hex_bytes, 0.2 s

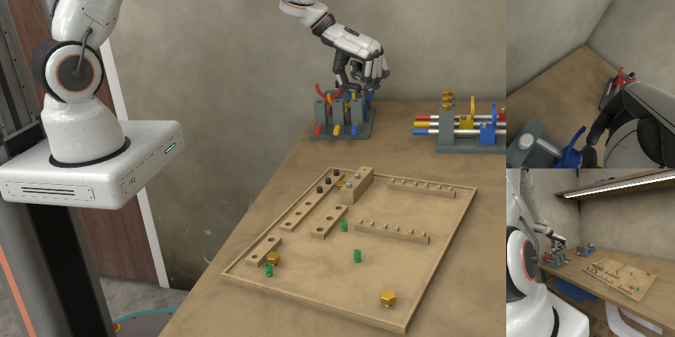R 226 453 1338, 2 100 0, 96 -2 -29, 0, tips 24 52 155, 26 78 157, 9 63 93, -15 59 83, -31 58 75. Base. Camera 541, -6 42 90, 99 13 0

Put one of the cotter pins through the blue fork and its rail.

7FD80D81A800800800FFF800800800800800800800800800800800800800800800800800800
